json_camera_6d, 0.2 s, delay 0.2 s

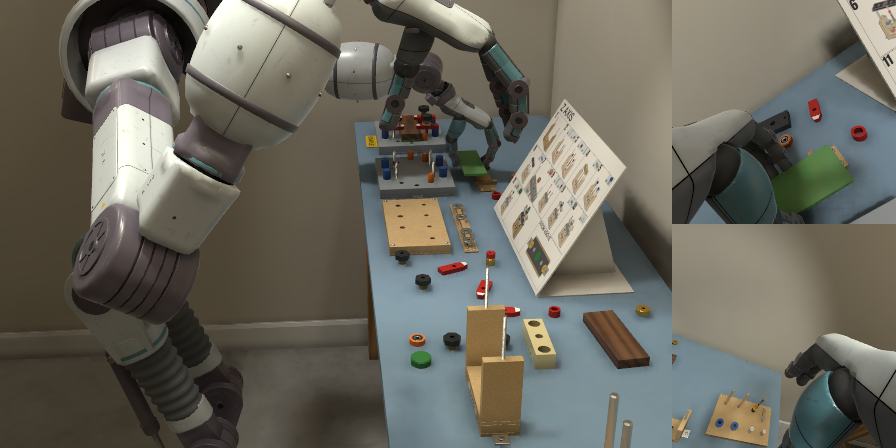R 132 -122 1063, 4 90 43, 97 7 -24, 119, tips 21 -14 152, 30 130 154, 6 130 155. L 342 -164 2314, 3 90 43, -100 3 -1, 51, tips 22 -21 153, 33 -93 154, 9 -92 154. Base. Camera 1696, -3 -91 -42
{"right": {"position": [0.132, -0.122, 1.063], "rotation": [0.244, -0.427, 0.871, 0.969, 0.065, -0.239], "gripper": 0.119, "thumb": [0.021, -0.014, 0.152], "index": [0.030, 0.130, 0.154], "middle": [0.006, 0.130, 0.155]}, "left": {"position": [0.342, -0.164, 2.314], "rotation": [0.024, 0.425, -0.905, -0.999, 0.035, -0.011], "gripper": 0.051, "thumb": [0.022, -0.021, 0.153], "index": [0.033, -0.093, 0.154], "middle": [0.009, -0.092, 0.154]}, "base": [0.000, 0.000, 0.000]}

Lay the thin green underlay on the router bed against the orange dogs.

{"right": {"position": [0.131, -0.122, 1.063], "rotation": [0.244, -0.426, 0.871, 0.969, 0.065, -0.239], "gripper": 0.119, "thumb": [0.021, -0.014, 0.152], "index": [0.030, 0.130, 0.154], "middle": [0.006, 0.130, 0.155]}, "left": {"position": [0.269, -0.196, 2.303], "rotation": [0.023, 0.423, -0.906, -0.999, 0.033, -0.010], "gripper": 0.036, "thumb": [0.023, -0.033, 0.151], "index": [0.033, -0.086, 0.154], "middle": [0.008, -0.085, 0.152]}, "base": [0.000, 0.000, 0.000]}
